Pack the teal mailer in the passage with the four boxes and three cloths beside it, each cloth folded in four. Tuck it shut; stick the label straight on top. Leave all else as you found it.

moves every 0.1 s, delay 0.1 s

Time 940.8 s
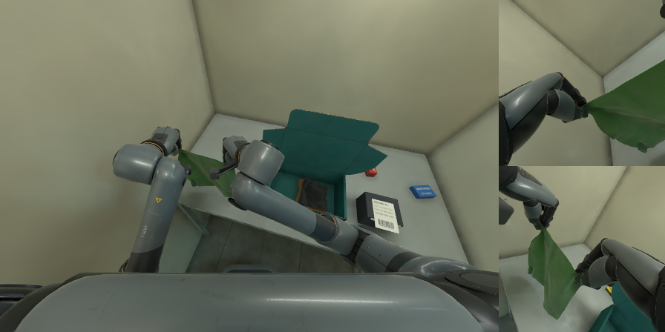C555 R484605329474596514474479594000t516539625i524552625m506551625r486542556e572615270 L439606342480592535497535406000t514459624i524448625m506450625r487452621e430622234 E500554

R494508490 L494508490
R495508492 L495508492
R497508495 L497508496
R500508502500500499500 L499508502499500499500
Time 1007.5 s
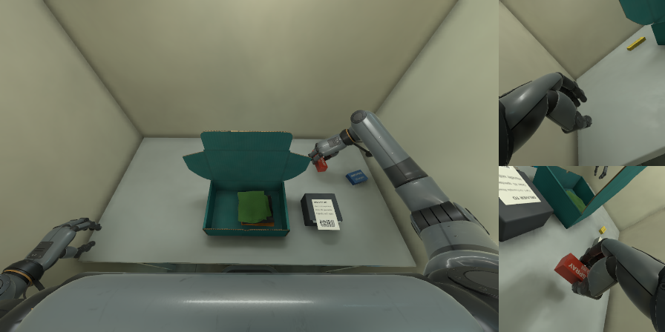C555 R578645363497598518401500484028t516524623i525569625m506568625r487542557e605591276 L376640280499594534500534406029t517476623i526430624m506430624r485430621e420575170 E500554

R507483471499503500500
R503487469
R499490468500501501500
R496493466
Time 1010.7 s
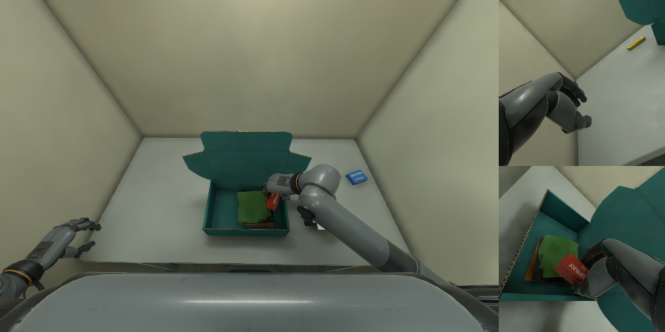C555 R523638317507599515410500543028t516524623i525569625m506568625r487542557e604607239 L376640280499594534500534406029t517476623i526430624m506430624r485430621e420575170 E500554

R485502500501515500500
R485502499501515500500
R487503499500515499500
R488504500500515499500
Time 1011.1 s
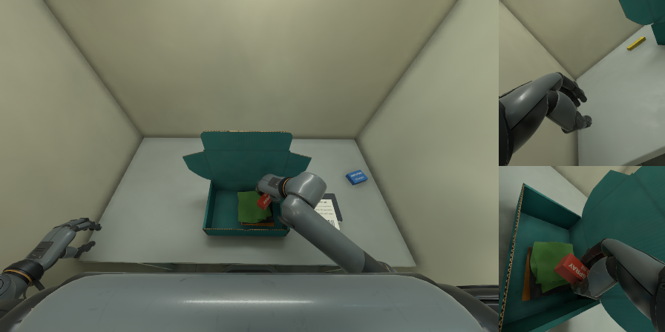C555 R517639317510599513422500563028t516524623i525569625m506568625r487542557e593614236 L376640280499594534500534406029t517476623i526430624m506430624r485430621e420575171 E500554

R490505501500516500500
R492506501500516500500
R494506501501516500500
R496507500501516500500
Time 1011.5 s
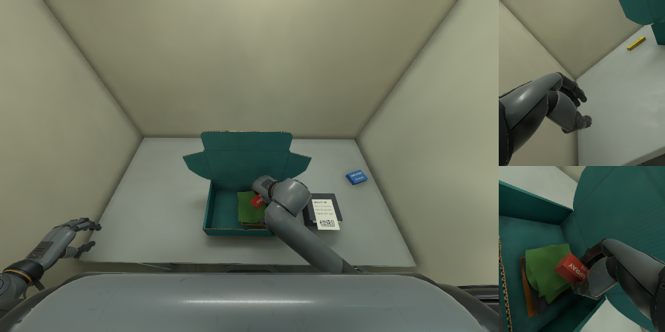C555 R513641317514599510439500580028t516524623i525569625m506568625r487542557e584618234 L377640280499594534500534406029t517476623i526430624m506430624r485430621e420575170 E500554

R497508500500517500500
R497508501500517500500
R497508502500516499500
R497508501500516499500
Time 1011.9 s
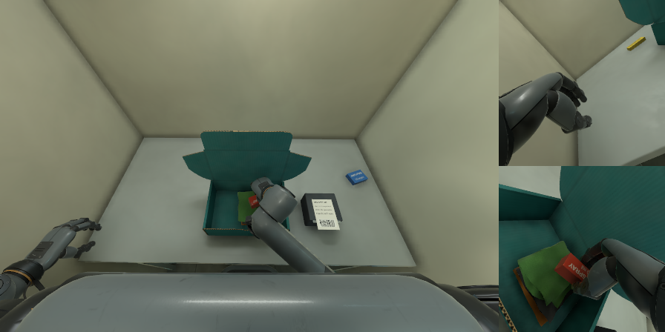C555 R512645318515599507462500592028t516524623i525569625m506568625r487542557e575621230 L376640280499594534500534406029t517476623i526430624m506430624r485430621e420575171 E500554

R497508501500516500500
R497508501500517500500e488503504
R497507501500517500500e495502511
R497507502501515500500e497501513
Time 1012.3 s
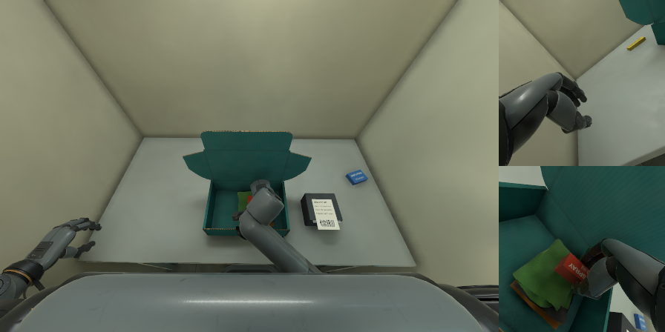C555 R511648318517599502486500599028t516524623i525569625m506568625r487542557e568622230 L377640280499594534500534406029t517476623i526430624m506430624r485430621e420575171 E500554

R499505501500509499500e498501508
hold
R500499500500500500500
hold
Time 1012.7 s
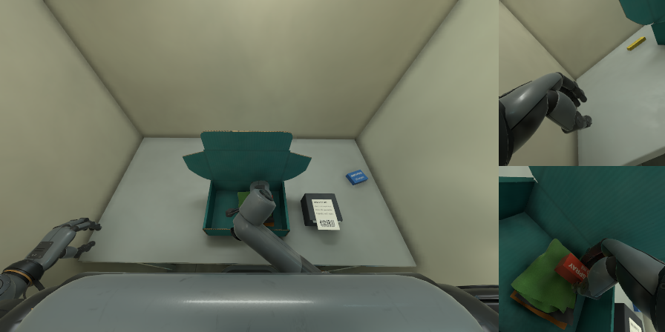C555 R510650318518598500497500600028t516524623i525569625m506568625r487542557e567623233 L377640280499594534500534406029t517476623i526430624m506430624r485430621e420575170 E500554

hold
R500500500
R500503500
R500509500
R500513500
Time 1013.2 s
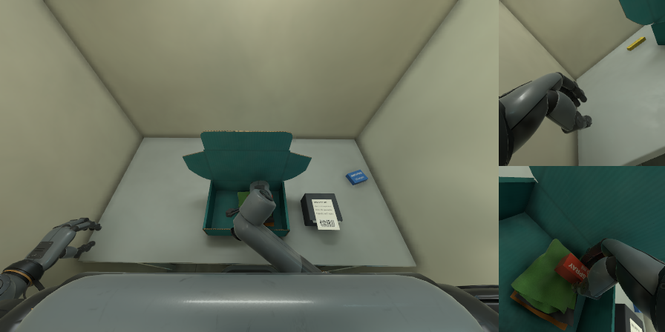C555 R510651318517598501497500600028t516524623i525569625m506568625r487542557e567623233 L377640280499594534500534406029t517476623i526430624m506430624r485430621e420575170 E500554

R500514499
R500512499
R501509500
R500506500
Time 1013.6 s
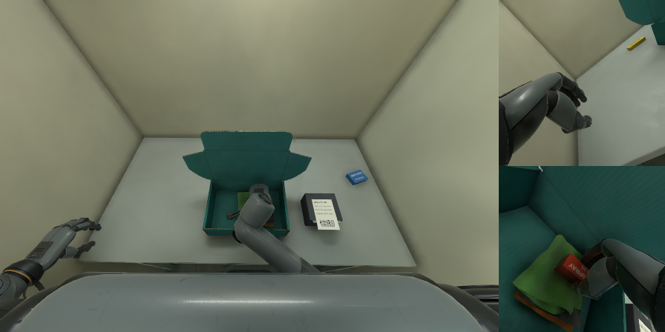C555 R510656318518598501497500600028t516524623i525569625m506568625r487542557e568623232 L376640280499594534500534406029t517476623i526430624m506430624r485430621e420575170 E500554

R500506500
R500504500
R501502500
hold
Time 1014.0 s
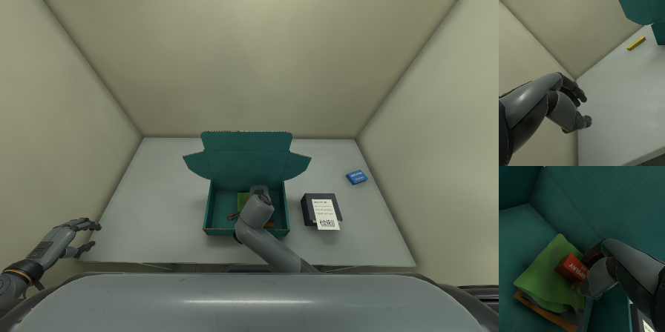C555 R510658318518598501497500600028t516524623i525568625m506568625r487542557e568623232 L377640280499594534500534406029t517476623i526430624m506430624r485430621e420575171 E500554

R500500500
hold
hold
hold
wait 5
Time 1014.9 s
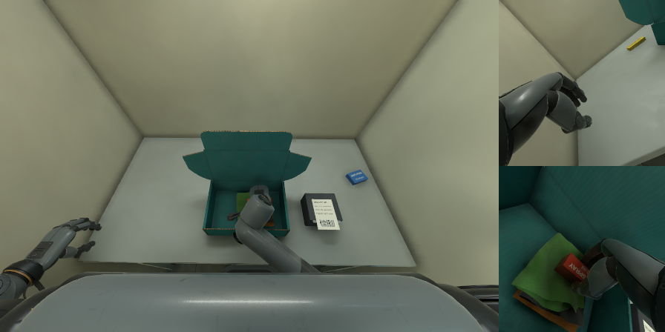C555 R510658318517598501497500600028t516524623i525568625m506568625r487542557e568623232 L376640280499594534500534406029t517476623i526430624m506430624r485430621e420575171 E500554

hold
Rt502515497i500492498m500491497
Rt501506499i500497499m500497499
Rt500499500i500501500m500501500
Rt500499500
Rt500499500i500502500m500502500
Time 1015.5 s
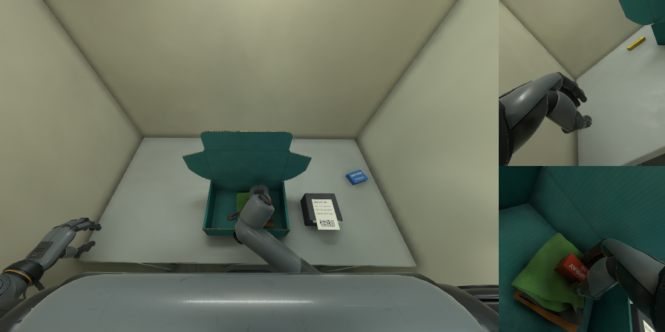C555 R510658318517598501497500600031t516522624i526570625m506569625r487542557e568623232 L376640280499594534500534406029t517476623i526430624m506430624r485430621e420575171 E500554

Rt500499500i500502500m500502500
Rt500496500i501506500m500505500r500500501
Rt500494500i501507500m500507500r500499505
Rm500505500r500498506
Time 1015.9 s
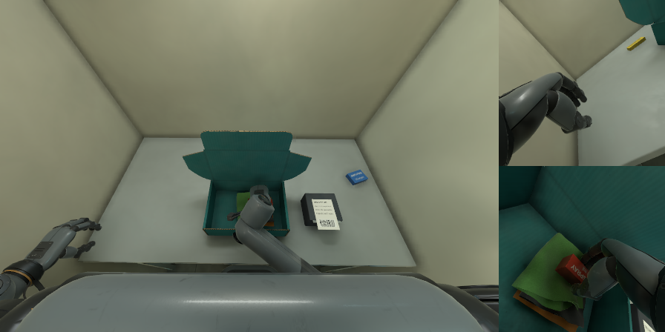C555 R510658318517598501497500600038t516519624i526574625m506573625r487542557e568623232 L376640280499594534500534406029t517476623i526430624m506430624r485430621e420575171 E500554

Rt501498500i500502500r500498506
Rr500499505
hold
Rr500500502
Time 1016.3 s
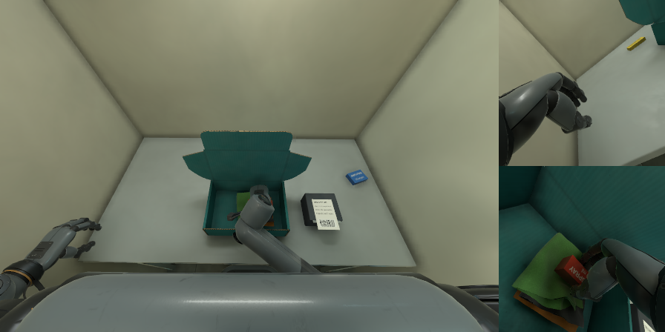C555 R510658318518598501497500600045t517516624i526577625m506577625r487540565e568623232 L376640280499594534500534406029t517476623i526430624m506430624r485430621e420575171 E500554

hold
R500499500r500500501
R501492500
R501483499
R501479499
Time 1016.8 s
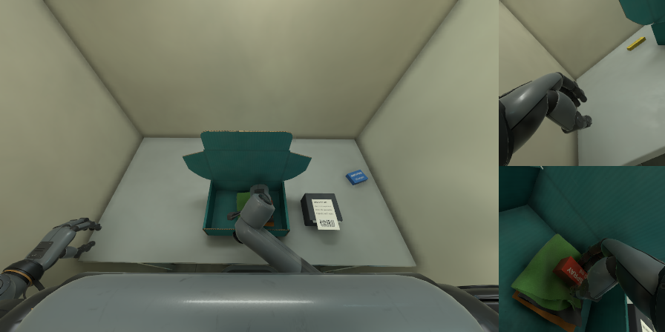C555 R510656318517598501497500600044t517516624i526577625m506577625r487540567e568623232 L376640280499594534500534406029t517476623i526430624m506430624r485430621e420575170 E500554

R501479499
R500486499
hold
R500499500
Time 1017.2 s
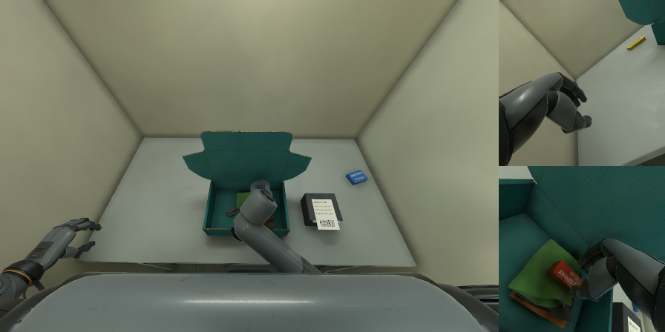C555 R511649318517598501497500600044t517516624i526577625m506577625r487540567e567623233 L377640280499594534500534406029t517476623i526430624m506430624r485430621e420575171 E500554

hold
R501499500500500501500
R502494499500500506500
R505486498499499512500e511497490
R507482497499498515500e513496487
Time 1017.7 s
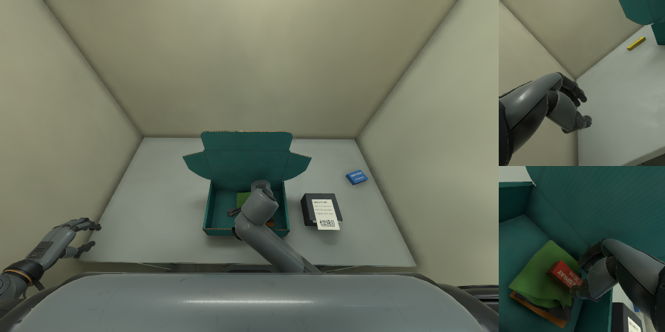C555 R511648318514599501497500600044t517516624i526577625m506577625r487540567e567623231 L377640280499594534500534406029t517476623i526430624m506430624r485430621e420575170 E500554

R508482497499497516500e512496485
R508484497499498516500e511496484
R509486498499498515500
R511489498499498515500
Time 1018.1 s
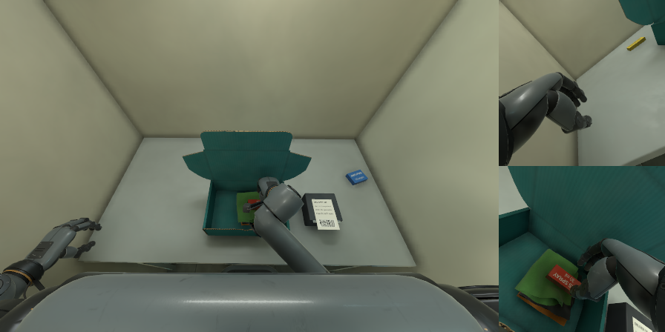C555 R513640316491600499493500600044t517516624i526577625m506577625r487540567e572621225 L376640280499594534500534406029t517476623i526430624m506430624r485430621e420575171 E500554

R513491499499497515500
R515493499498497515500
R516495499498497515500
R516497499498497515500
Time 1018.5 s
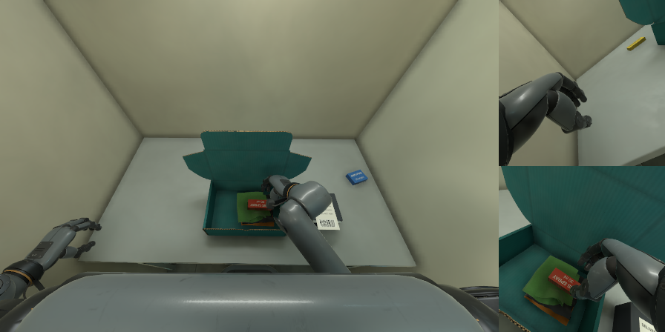C555 R518636316469595496488501599044t517516624i526577625m506577625r487540567e578618219 L376640280499594534500534406029t517476623i526430624m506430624r485430621e420575171 E500554

R516497500498498514500
R516497500498498514500
R517498500498497515500
R520499500498497515500
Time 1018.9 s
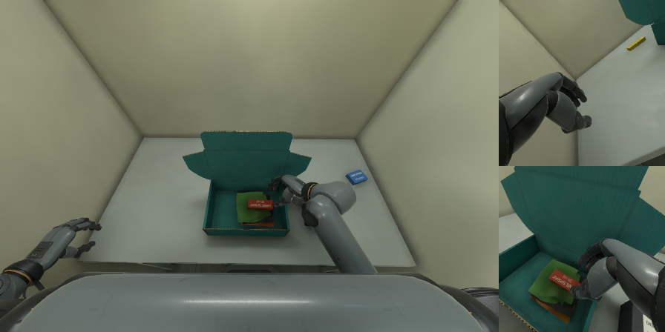C555 R524634315450586491484501599044t517516624i526577625m506577625r487540567e584614214 L376640280499594534500534406029t517476623i526430624m506430624r485430621e420575171 E500554

R523499500498497515500
R526498500498498512500
R529499501498500508500
R532500501499500506500
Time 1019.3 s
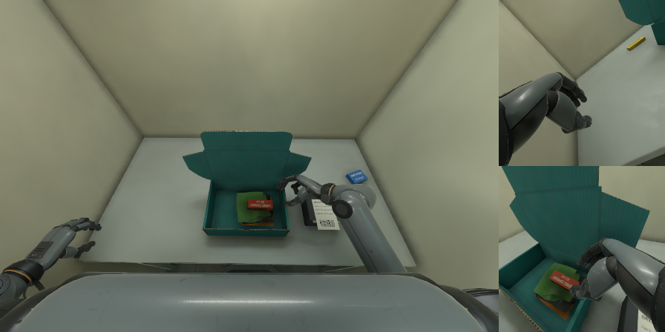C555 R533633315434574486479500598044t517516624i526577625m506577625r487540567e591610211 L376640280499594534500534406029t517476623i526430624m506430624r485430621e420575171 E500554

R535501501499500506500
R537501501498500506500e506496499
R537501502498500506500
R536501503499500506500
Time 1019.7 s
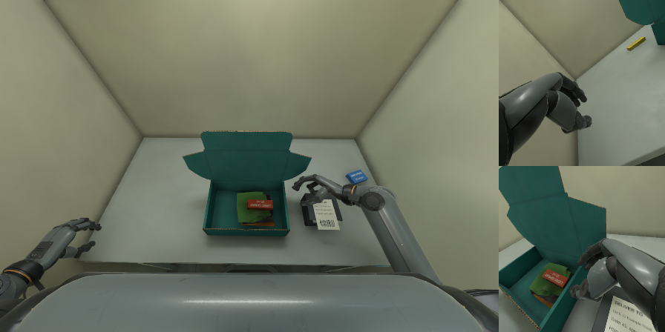C555 R547633316428567485480500598044t517516624i526577625m506577625r487540567e595607210 L376640280499594534500534406029t517476623i526430624m506430624r485430621e420575171 E500554

R536501505499500506500
R532502508499500506500
R528503513499500506500t500499500i500502500m500502500
R522504520499501504500t500497500i500504500m500504500
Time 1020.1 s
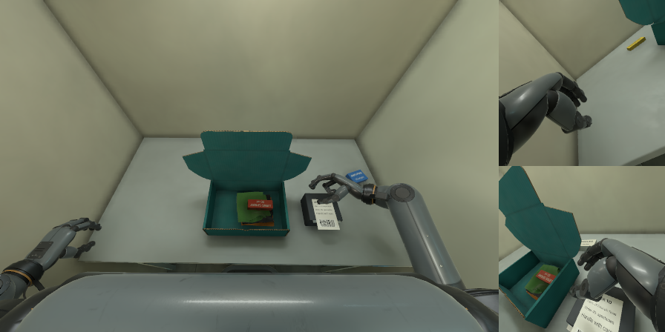C555 R562634318422560484480500598044t517516624i526577625m506577625r487540567e597607213 L376640280499594534500534406029t517476623i526430624m506430624r485430621e420575171 E500554

R516506526t500499500i500501500m500502500
R511507532500502500500t500494500i501506500m500506500
R507507537t500498500i500501500m500501500
R504507539500502499500t500493500i501506500m500506500
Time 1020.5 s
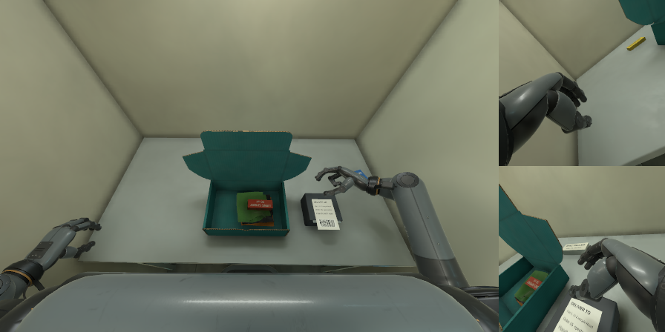C555 R570636329419557485481500598050t517514624i527580625m506580625r487540567e599608224 L376640280499594534500534406029t517476623i526430624m506430624r485430621e420575171 E500554

R502508540500502499500t500498500i500501500m500501500
R500509539500503499500t500493500i501506500m500507500
R497509537t500491500i501509500m500509500
R493508533
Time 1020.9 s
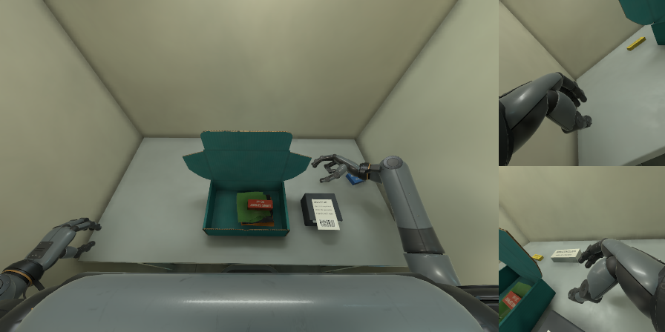C555 R571639346419557486483500599060t517508624i527585625m506585625r487540567e599610240 L376640280499594534500534406029t517476623i526430624m506430624r485430621e420575170 E500554

R489509530500501500500
R486510528
R484510526
R483510525
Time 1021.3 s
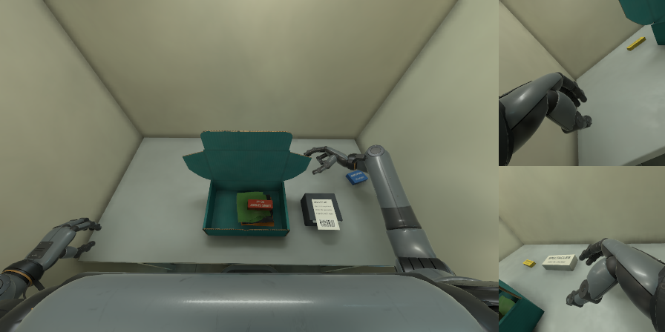C555 R566643360419557487484500599076t517500624i528593625m506593625r487540567e596610254 L376640280499594534500534406029t517476623i526430624m506430624r485430621e420575170 E500554

R481510524
R481509524
R482509523
R489506515
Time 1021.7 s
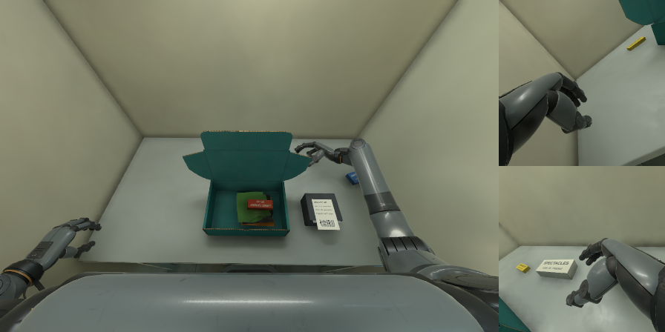C555 R558648370419557487484500599076t517500624i528593625m506593625r487540567e591609265 L376640280499594534500534406029t517476623i526430624m506430624r485430621e420575171 E500554

R496502505
hold
hold
hold
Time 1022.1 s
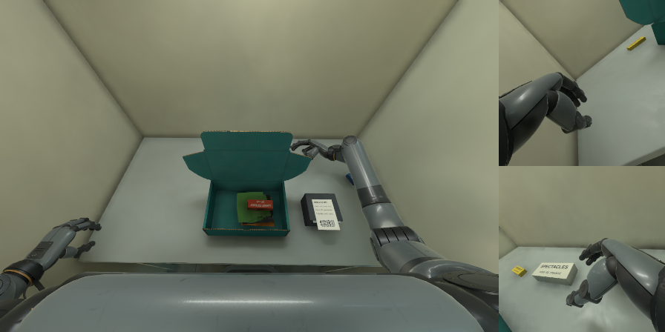C555 R555649374419557487485500599076t517500624i528593625m506593625r487540567e589609269 L377640280499594534500534406029t517476623i526430624m506430624r485430621e420575170 E500554

hold
R492504505t500499500i500501500m500501500
R484506509t500498500i500502500m500503500
R480507511
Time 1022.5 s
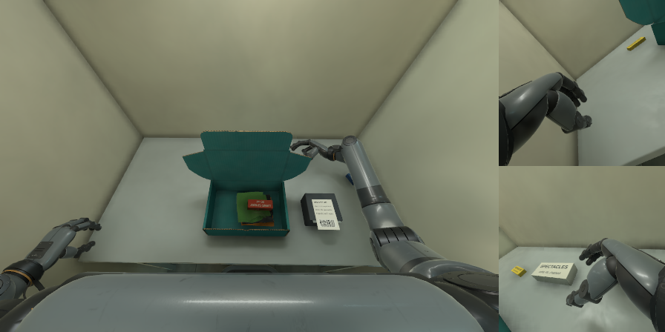C555 R554650375419557488485500599077t517500624i528593625m506593625r487540567e588609269 L376640280499594534500534406029t517476623i526430624m506430624r485430621e420575171 E500554

R480507511t500497500i500503500m500503500
R481507510
R482507508
R483508505
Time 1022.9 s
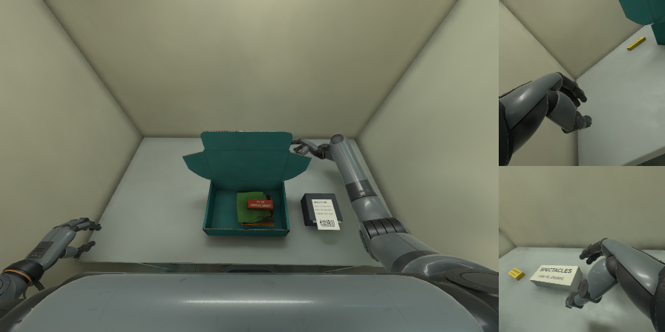C555 R546653379419557487485500599083t516497624i528597625m506597625r487540567e583609274 L377640280499594534500534406029t517476623i526430624m506430624r485430621e420575170 E500554

R483509503
R484510501
R484509500
R484510499
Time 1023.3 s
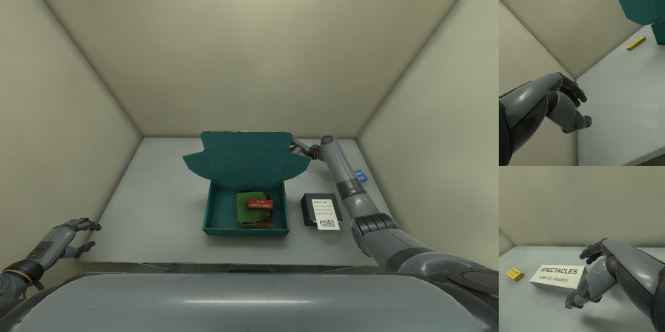C555 R539656381419557487485500599084t516496624i528597625m506597625r487540567e579609277 L376640280499594534500534406029t517476623i526430624m506430624r485430621e420575170 E500554

R485510499
R484510499
R486509499
R491506499
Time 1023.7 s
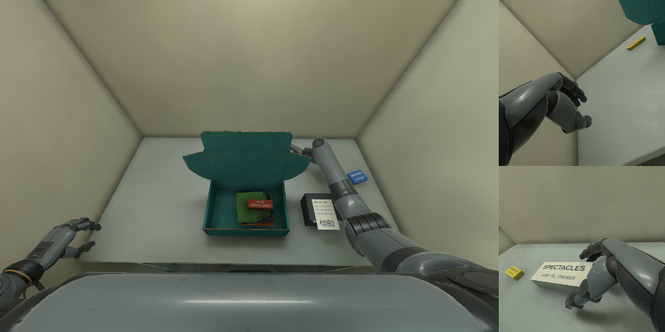C555 R532661381419557488485500599084t516496624i528597625m506597625r487540567e575610277 L376640280499594534500534406029t517476623i526430624m506430624r485430621e420575171 E500554

R497502500
hold
hold
hold
Rt500502500i500499500m500498500
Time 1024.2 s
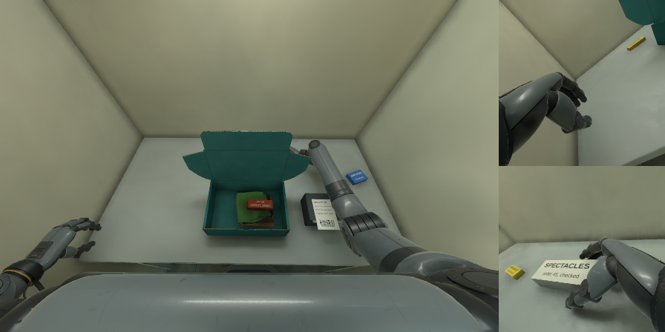C555 R530662381419557488485500599084t516496624i528597625m506597625r487540567e574610277 L376640280499594534500534406029t517476623i526430624m506430624r485430621e420575171 E500554

Rt500508500i499493500m500493500
Rt500511500i499490500m500489500
Rt500510500i499490500m500489500
Rt500510500i499491500m500488500
Rt500510500i499490500m500488500
